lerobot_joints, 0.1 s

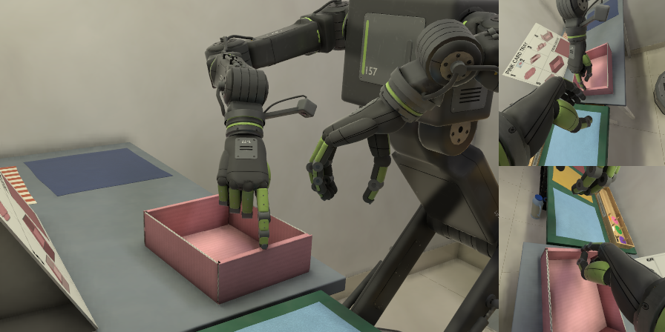R joints 77 3 -84 72 69 -56 12, 518 143 76, -2 -2 -100, 52 85 -3, 0, tips 33 78 95, 29 110 121, 5 41 64, -10 37 58, -22 37 55. L joints 76 72 -69 103 105 -65 -29, 461 293 173, 0 -1 -100, -55 84 0, 37, tips 15 -21 125, 21 -73 125, 4 -72 125, -13 -73 121, -28 -75 109. Torso joints 371. Base. Camera 981 828 438, -53 -79 -31, -84 54 3
{"right_j1.pos": 76.6, "right_j2.pos": 2.9, "right_j3.pos": -84.1, "right_j4.pos": 71.5, "right_j5.pos": 69.4, "right_j6.pos": -55.6, "right_j7.pos": 11.5, "right_grip.pos": 0, "right_thumb_x.pos": 32.9, "right_thumb_y.pos": 77.8, "right_thumb_z.pos": 94.8, "right_index_x.pos": 29.2, "right_index_y.pos": 110.4, "right_index_z.pos": 121.2, "right_middle_x.pos": 5.1, "right_middle_y.pos": 40.6, "right_middle_z.pos": 63.9, "right_ring_x.pos": -9.7, "right_ring_y.pos": 37.4, "right_ring_z.pos": 58.3, "right_little_x.pos": -22.0, "right_little_y.pos": 37.5, "right_little_z.pos": 54.5, "left_j1.pos": 75.7, "left_j2.pos": 72.0, "left_j3.pos": -68.8, "left_j4.pos": 103.0, "left_j5.pos": 104.9, "left_j6.pos": -65.4, "left_j7.pos": -29.3, "left_grip.pos": 38, "left_thumb_x.pos": 15.1, "left_thumb_y.pos": -20.8, "left_thumb_z.pos": 124.6, "left_index_x.pos": 20.7, "left_index_y.pos": -72.5, "left_index_z.pos": 125.1, "left_middle_x.pos": 3.9, "left_middle_y.pos": -72.2, "left_middle_z.pos": 125.2, "left_ring_x.pos": -12.5, "left_ring_y.pos": -73.0, "left_ring_z.pos": 121.4, "left_little_x.pos": -27.8, "left_little_y.pos": -74.6, "left_little_z.pos": 108.8, "t1.pos": 371.3, "forward.pos": 0.0, "left.pos": 0.0, "turn_left.pos": 0.0}

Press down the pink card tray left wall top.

{"right_j1.pos": 75.9, "right_j2.pos": 3.0, "right_j3.pos": -84.5, "right_j4.pos": 71.3, "right_j5.pos": 69.0, "right_j6.pos": -55.2, "right_j7.pos": 11.4, "right_grip.pos": 0, "right_thumb_x.pos": 32.9, "right_thumb_y.pos": 77.7, "right_thumb_z.pos": 94.7, "right_index_x.pos": 29.0, "right_index_y.pos": 109.5, "right_index_z.pos": 121.4, "right_middle_x.pos": 5.2, "right_middle_y.pos": 39.8, "right_middle_z.pos": 64.7, "right_ring_x.pos": -9.8, "right_ring_y.pos": 37.7, "right_ring_z.pos": 58.2, "right_little_x.pos": -21.6, "right_little_y.pos": 37.5, "right_little_z.pos": 54.8, "left_j1.pos": 75.7, "left_j2.pos": 72.0, "left_j3.pos": -68.8, "left_j4.pos": 102.9, "left_j5.pos": 104.9, "left_j6.pos": -65.4, "left_j7.pos": -29.3, "left_grip.pos": 38, "left_thumb_x.pos": 15.0, "left_thumb_y.pos": -20.1, "left_thumb_z.pos": 124.5, "left_index_x.pos": 20.7, "left_index_y.pos": -72.8, "left_index_z.pos": 125.1, "left_middle_x.pos": 3.9, "left_middle_y.pos": -72.3, "left_middle_z.pos": 125.0, "left_ring_x.pos": -12.5, "left_ring_y.pos": -72.3, "left_ring_z.pos": 121.3, "left_little_x.pos": -27.5, "left_little_y.pos": -74.2, "left_little_z.pos": 109.3, "t1.pos": 371.3, "forward.pos": -0.1, "left.pos": 0.1, "turn_left.pos": 0.0}
